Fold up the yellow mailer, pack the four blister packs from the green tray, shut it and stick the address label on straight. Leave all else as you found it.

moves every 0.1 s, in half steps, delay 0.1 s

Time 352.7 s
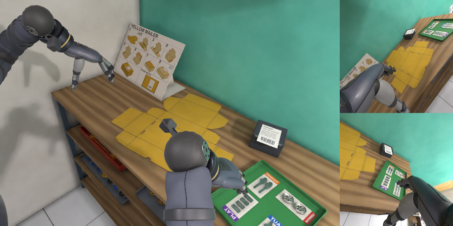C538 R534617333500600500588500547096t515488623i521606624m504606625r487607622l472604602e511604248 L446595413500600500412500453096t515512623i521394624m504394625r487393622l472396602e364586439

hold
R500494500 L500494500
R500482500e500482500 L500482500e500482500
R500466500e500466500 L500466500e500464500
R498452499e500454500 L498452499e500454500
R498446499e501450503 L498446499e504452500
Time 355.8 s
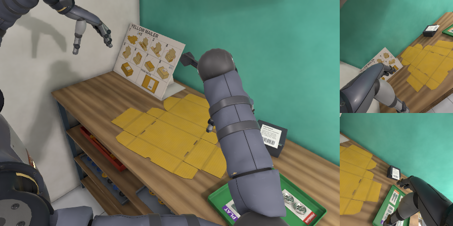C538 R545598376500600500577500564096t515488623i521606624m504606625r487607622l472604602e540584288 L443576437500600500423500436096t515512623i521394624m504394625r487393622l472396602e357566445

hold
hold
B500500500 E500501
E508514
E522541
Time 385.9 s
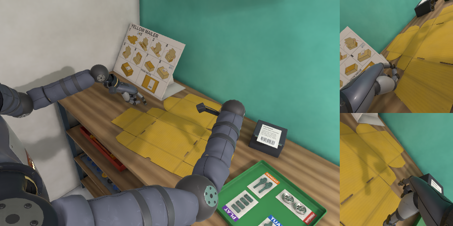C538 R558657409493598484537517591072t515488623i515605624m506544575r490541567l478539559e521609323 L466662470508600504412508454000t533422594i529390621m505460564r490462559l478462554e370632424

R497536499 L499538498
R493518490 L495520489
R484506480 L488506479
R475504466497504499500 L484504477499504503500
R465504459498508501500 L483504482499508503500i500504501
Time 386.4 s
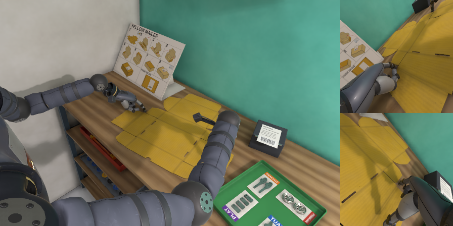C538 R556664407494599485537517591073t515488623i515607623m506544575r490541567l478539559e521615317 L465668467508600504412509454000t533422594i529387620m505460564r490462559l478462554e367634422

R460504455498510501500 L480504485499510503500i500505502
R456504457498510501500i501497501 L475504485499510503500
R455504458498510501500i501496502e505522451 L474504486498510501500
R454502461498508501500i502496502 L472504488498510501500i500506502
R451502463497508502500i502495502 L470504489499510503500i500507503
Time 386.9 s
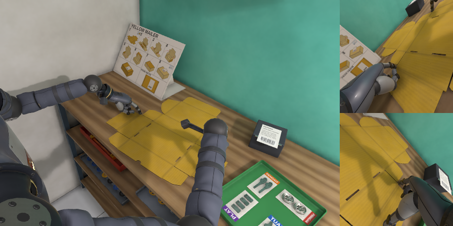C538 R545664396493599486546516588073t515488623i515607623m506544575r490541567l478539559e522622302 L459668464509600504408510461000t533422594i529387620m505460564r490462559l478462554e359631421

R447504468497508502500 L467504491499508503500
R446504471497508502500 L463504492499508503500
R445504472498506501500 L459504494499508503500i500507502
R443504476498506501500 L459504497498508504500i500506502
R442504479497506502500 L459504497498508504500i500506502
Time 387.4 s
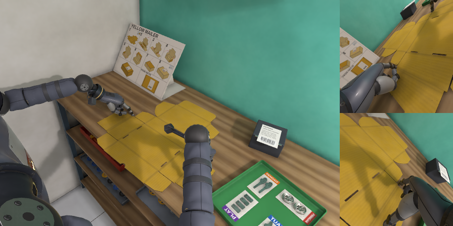C538 R532664389492599486551516584072t515488623i515606624m506544575r490541567l478539559e520627296 L451668462509600504406510468000t533422594i529389621m505460564r490462559l478462554e351627421

R442504482497506502500 L456506496499506503500
R441504485497504502500 L453506498498506501500
R438504487497504502500i501496501 L448504499i499506502
R437504490497504502500i501495501 L448504499499504503500e463476489
R438504491i501494501 L448504499499504503500
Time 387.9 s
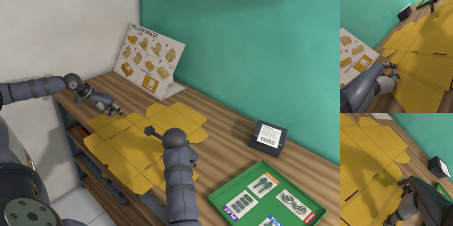C538 R515664384491599487556516581072t515488623i515605623m506544575r490541567l478539559e515633293 L438668461510599503404510473000t533422594i529390621m505460564r490462559l478462554e339619418

R444504492497502502500i501494502 L450504501
R462506494i501493502 L468504500498502504500
Ri501492503 L487504499
Ri501490503
Ri502490503
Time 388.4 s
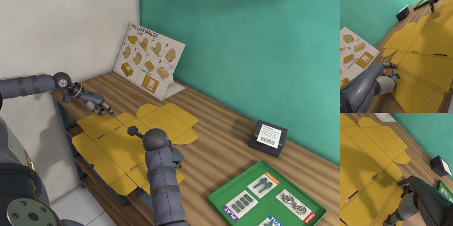C538 R506663383491599487557516580071t515488623i515603624m506544575r490541567l478539559e513635294 L430668461510600502404510474000t533422594i529391622m505460564r490462559l478462554e334616417

Ri502490502
hold
hold
Ri501492502 Li499504501
hold
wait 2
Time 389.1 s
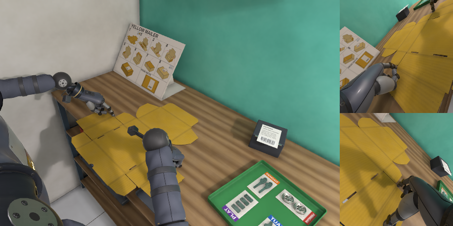C538 R506663383491599487557516581069t515488623i515599626m506544575r490541567l478539559e513635294 L430668461509600502404510474000t533422594i529391621m505460564r490462559l478462554e334615417

hold
hold
hold
Li500504502
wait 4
Ri501493501
hold
hold
hold
R508484494i501493502 L505482504i499503501
R514462493497500502500 L514460510499502503500
R493458500503502501500i500503500 L519462524502514499500i499500500
R458472507507504500500i499511497 L514480531501526494500i500498499
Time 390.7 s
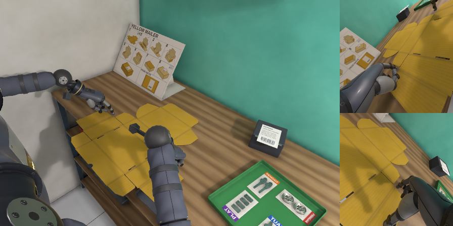C538 R508659382490599486557517580065t515488623i516592627m506544575r490541567l478539559e514633294 L432664462509600502404509475000t533422594i528393623m505460564r490462559l478462554e335614419

R437480511511506498500i499512497 L510490539499532491500i501497499
R431482513511508498500e480512524 L509492542499534491500
R431484513511508498500 L510492544500534490500
R431486513511506498500i500501500 L512494543500534490500
R431490513511506498500 L513494540500534490500
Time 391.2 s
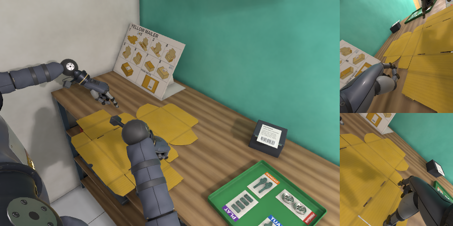C538 R493653385492600496562508578072t515488623i515605624m506544575r490541567l478539559e510636299 L435660472516599498401516503000t533422594i529390622m505460564r490462559l478462554e344615426

R434494516511508498500 L512496538499534488500
R435506522511508498500 L516508530497530485500
R438516526511506498500 L525520522494526480500
R438520526511506498500 L527528515491522477500
R439520525511506498500 L529530514490520475500
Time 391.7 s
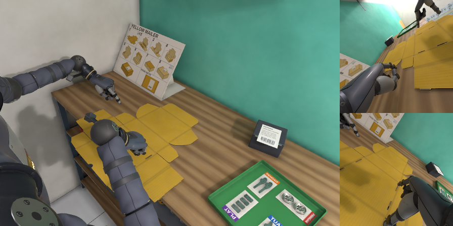C538 R475653391494600507567499574071t515488623i515604624m506544575r490541567l478539559e499641307 L440661481528596489409529531000t533422594i529390622m505460564r490462559l478462554e362620432

R444518524511506498500e466510521 L525530512490520478500
R450516522511506498500 L523528513492518481500
R461512517507504500500 L519520506495514486500
R480506506 L510510500
L500502500499502498500
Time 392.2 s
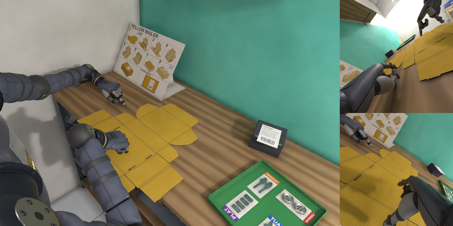C538 R461658398496599515571492570071t515488623i515604624m506544575r490541567l478539559e489644312 L448668484543587476424549542000t533422594i529390622m505460564r490462559l478462554e386618438

R499500498 L497500499500500500500
R500500500
hold
R500498500
Re502506506 L500498500e490510500
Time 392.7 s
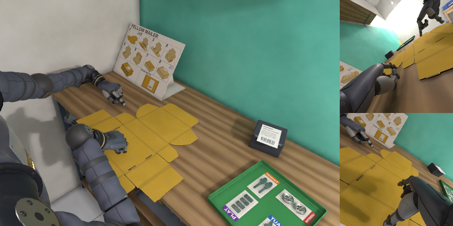C538 R460658398496599516571492570071t515488623i515604624m506544575r490541567l478539559e489644313 L448668484543587475425550543000t533422594i529390622m505460564r490462559l478462554e388617438

Re501514509 Le484522499
Re501518512 Le483528497
R500500500e500516510 L500502500e487522499
Re502510506 Le493514500
hold
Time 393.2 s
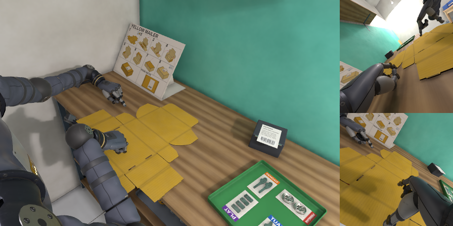C538 R460658398496599516571492570071t515488623i515604624m506544575r490541567l478539559e489648315 L448669484543587475424550543000t533422594i529390622m505460564r490462559l478462554e384623438

hold
hold
hold
R498520504
R495534506502502496500
R492530503509502489500
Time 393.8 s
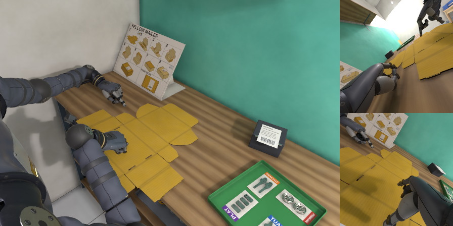C538 R460660398496599516571492570071t515488623i515604624m506544575r490541567l478539559e489648315 L448668484543587475424550543000t533422594i529390622m505460564r490462559l478462554e384623438

R492518498519500482500
R493510493523498477500
R492508491525500476500
R493510493526500475500
R494510495525500476500e508502487 L503500498
